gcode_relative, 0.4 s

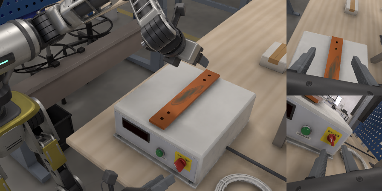R 609 99 79, 17 98 -9, 70 -5 72, 32. L 495 360 255, 0 74 -67, 100 0 0, 80. Camera 849 -278 725, -48 59 -65, 77 63 0

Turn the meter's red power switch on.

T1 G91 G1 X0.9 Y23.3 Z-0.3
